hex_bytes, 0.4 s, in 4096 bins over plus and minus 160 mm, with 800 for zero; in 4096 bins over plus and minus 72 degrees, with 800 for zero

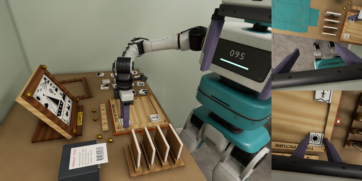R -26 501 538, 2 100 -9, 25 -9 -96, 53. L 220 154 314, 0 100 0, -52 0 86, 128. Base. Camera 1391, 2 53 85, 100 -5 0

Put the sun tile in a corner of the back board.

7FF8137CF80080080095A800800800800800800000800800800
